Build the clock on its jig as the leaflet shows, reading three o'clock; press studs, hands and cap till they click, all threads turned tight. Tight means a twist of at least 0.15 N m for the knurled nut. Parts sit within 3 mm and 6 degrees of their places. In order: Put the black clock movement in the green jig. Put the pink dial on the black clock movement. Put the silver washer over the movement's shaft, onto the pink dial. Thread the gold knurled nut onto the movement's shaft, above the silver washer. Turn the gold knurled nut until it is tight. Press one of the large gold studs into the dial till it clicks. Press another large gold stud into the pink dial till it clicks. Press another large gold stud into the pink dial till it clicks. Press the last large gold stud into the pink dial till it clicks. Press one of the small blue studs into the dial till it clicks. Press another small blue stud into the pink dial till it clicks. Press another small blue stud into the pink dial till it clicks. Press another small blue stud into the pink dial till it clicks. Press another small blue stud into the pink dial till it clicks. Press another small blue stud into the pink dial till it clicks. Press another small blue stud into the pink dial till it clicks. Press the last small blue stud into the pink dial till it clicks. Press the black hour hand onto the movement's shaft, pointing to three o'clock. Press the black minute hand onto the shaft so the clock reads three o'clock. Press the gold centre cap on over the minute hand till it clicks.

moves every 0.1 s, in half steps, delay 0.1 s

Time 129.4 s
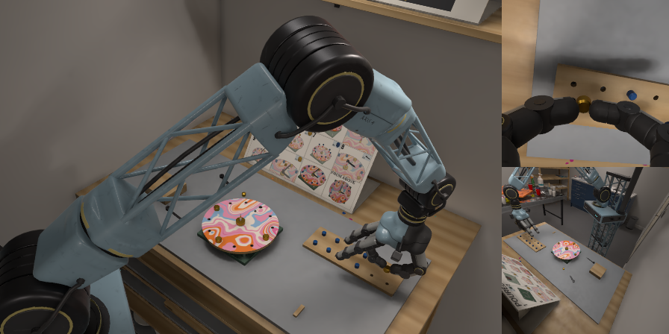C536 R585709437491600504412490547009t500482658i530609669m500514660r470608669e521560387

R414468570500454500500i500496502r500492504
R412482571500452500500t500513492i500496502r500491504
R412492571500452500500i500496502
R410498572498454499500i500496502r500496502
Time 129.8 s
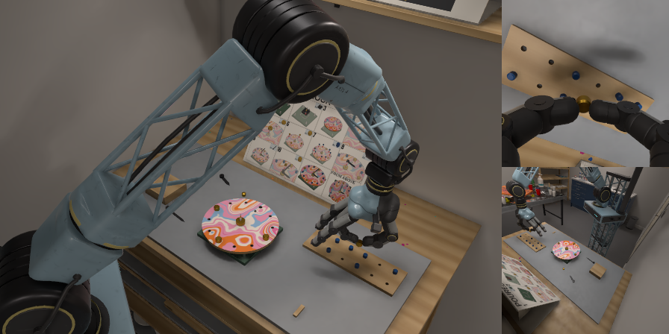C536 R569701450492600501402491517009t500482658i530603673m500514660r470598674e513553391

R409500574498454499500i500496502
R411500575499452502500e475494541
R410500572499452502500i500497501
R410500572501452503500
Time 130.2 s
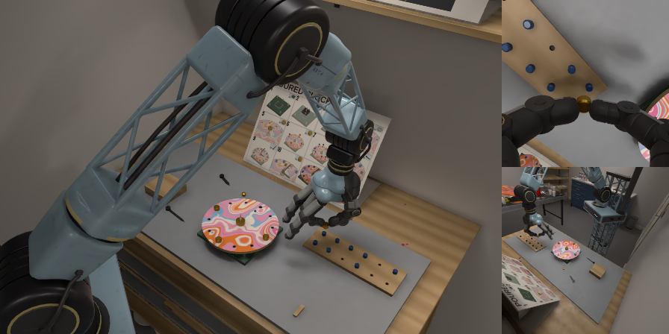C536 R550701465492600498402492483009t500482658i530599675m500514660r470594676e508551399

R410500572501452503500i500497501
R412500571499454502500
R410500572499454502500
R410502572501454503500
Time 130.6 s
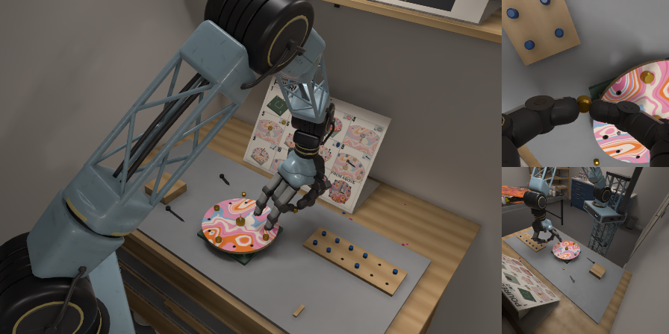C536 R532701480492600495413491451009t500482658i530596676m500514660r470594676e504551408

R417504567501456503500
R434514552499464502500
R455528535499476502500
R479540517
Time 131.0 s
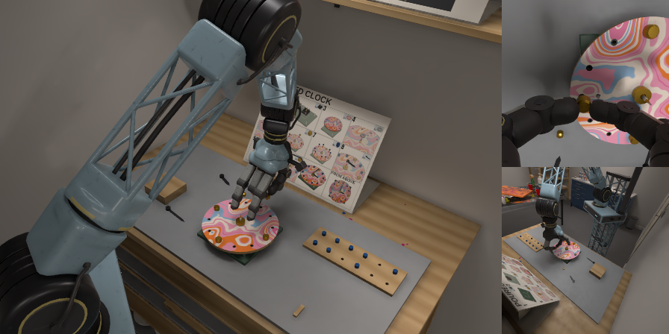C536 R515702493493599492433489427009t500482658i530596676m500514660r470594676e501554416

R497542505502498501500e506522523
R499532502e503514517
Re503506507
hold
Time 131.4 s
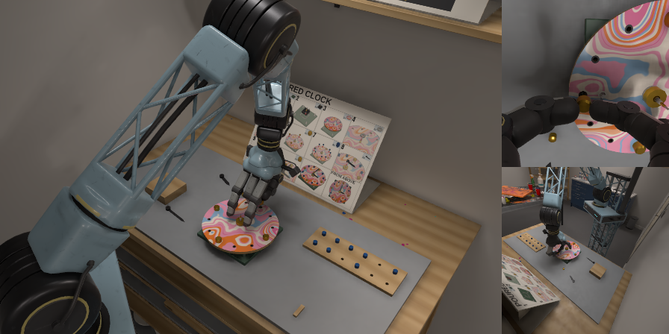C536 R512710496493599491436489424009t500482658i530596676m500514660r470594676e502559422

hold
hold
hold
R501502498
R501506498
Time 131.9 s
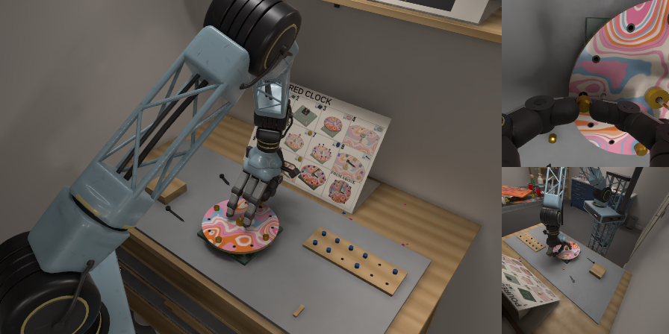C536 R512710496493599492436489424009t500482658i530596676m500514660r470594676e502559422

R500510500
R500510500
R500506500
hold
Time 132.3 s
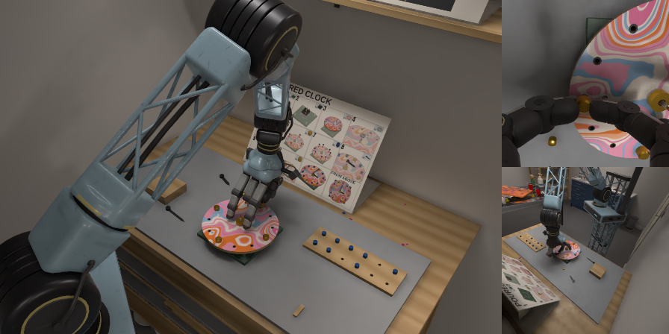C536 R512712496493599492436489424009t500482658i530596676m500514660r470594676e503560422

hold
R501508498
R499514497
R498518499
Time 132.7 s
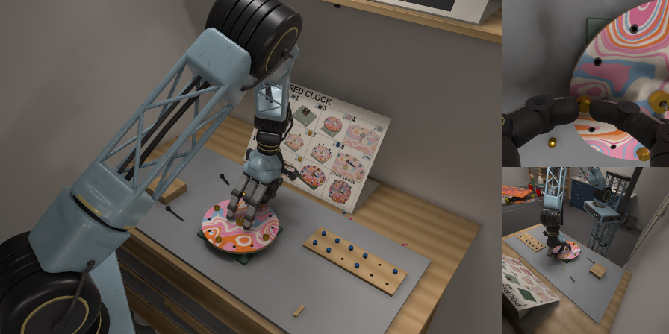C536 R512713496493599492436489424008t500482658i530596676m500514660r470594676e503560422

R498520499
hold
Rt500511494i500499501m500480488
R499506497
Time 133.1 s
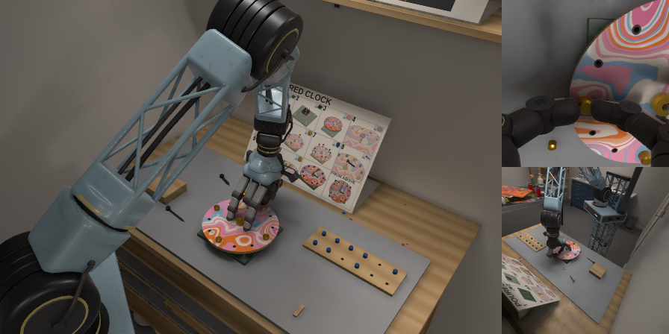C536 R513714496493599492436489424009t500483657i530596676m500515660r470595676e504561423

R499498497
R499496497
hold
R498498499500498500500
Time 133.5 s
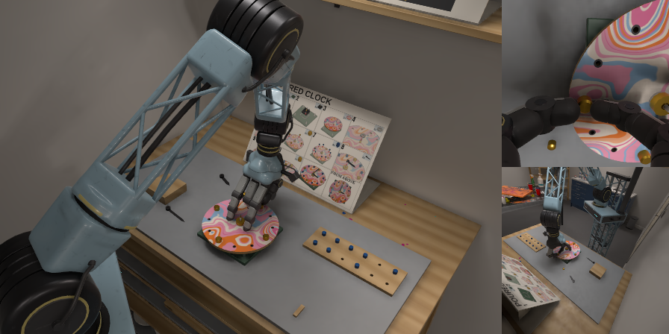C536 R512713496493599492436489424009t500483657i530595676m500515661r470595676e503561423

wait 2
Rt500509495m500485491
Rt500503498m500495497
Rt500499500m500501500
hold
Rt500499500m500502500
Rt500498500m500502500
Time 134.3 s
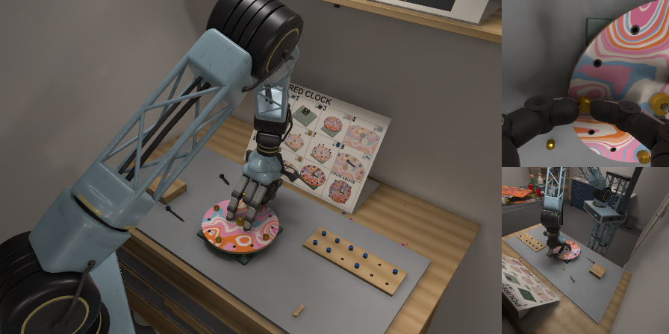C536 R512713496493599492437489423011t500481657i530595677m500515661r470595676e503561423

R500496500
R500484500t500499500i500510495m500502500r500510495
R504468498500502500500i500517491m500501499r500517491
R515452488501506498500i500521487r500517491
R531442475501510498500i500517488r500516489
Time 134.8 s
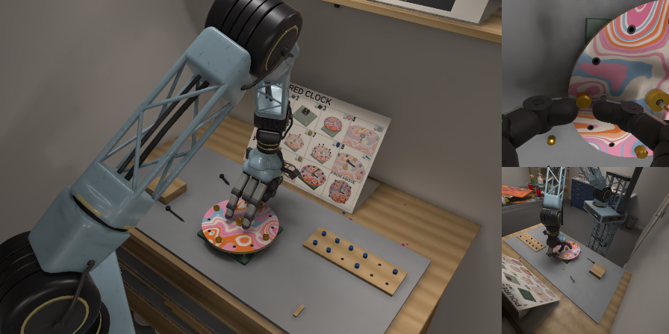C536 R513710495493599491436489424014t500480657i530604672m500517661r470603672e503559421

R553450456501518496500i500510492r500514490
R575466439501524496500i500509493r500511492
R585484431503528495500i500505496
R588494429503530495500i500504496r500502498
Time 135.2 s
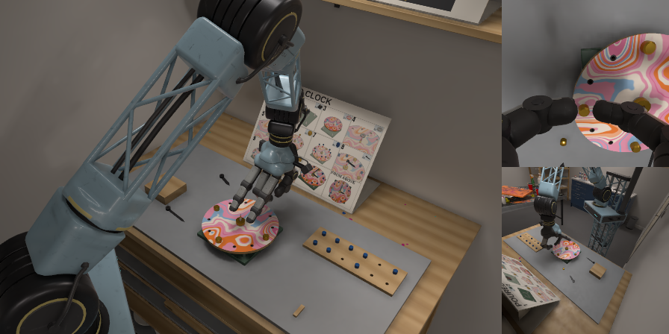C536 R523700487495600493427491432014t500480657i530620661m500517660r470622659e502552412

R587504428503530495500e511492462
R588510429503530495500r500502498
R585520431503528495500r500504497
R581534434503526495500
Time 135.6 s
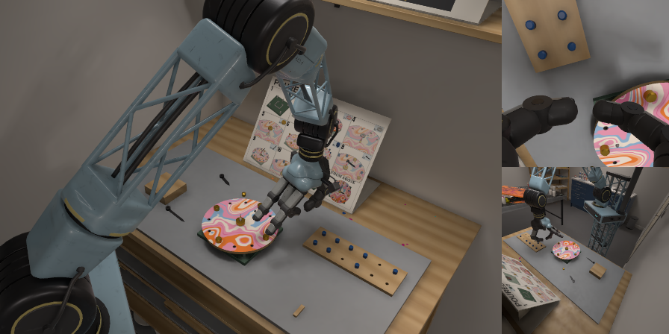C536 R541701473497600497414496449014t500480657i530624657m500517660r470622660e505549403

R567554446502522497500r500502498
R550564461502516497500
R527560477502510497500
R511542491
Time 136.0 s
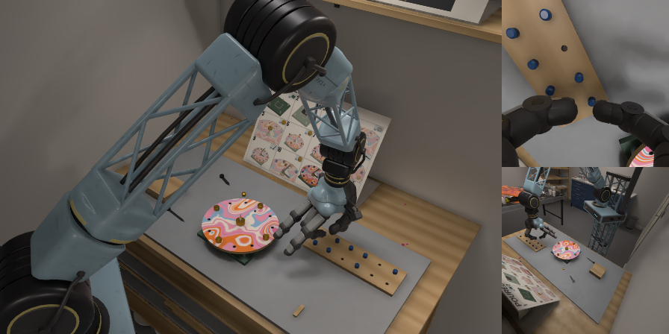C536 R555711462499600499407498463014t500480657i530624657m500517660r470625657e512555399

R501520498
R499506502498500499500
hold
R500500500
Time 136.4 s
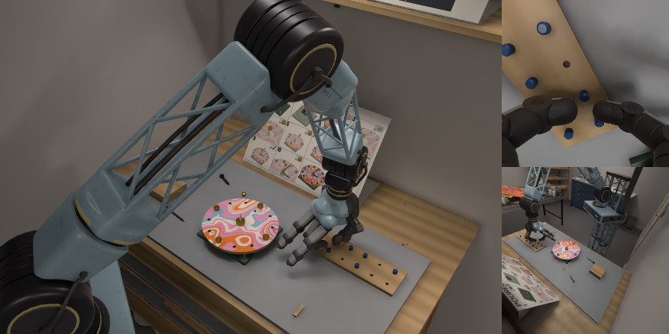C536 R556716461500600499406499465014t500480657i530624657m500517660r470625657e514558400

R500502500
R500512500
R500520500
R500522500
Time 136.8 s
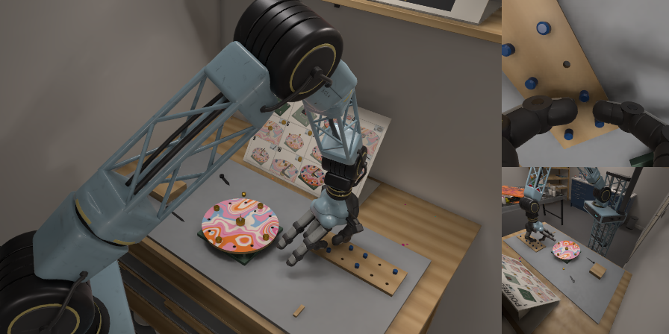C536 R556717461500600499406499465014t500480657i530624657m500517660r470625657e514558401

R500518500
R500510500
hold
hold
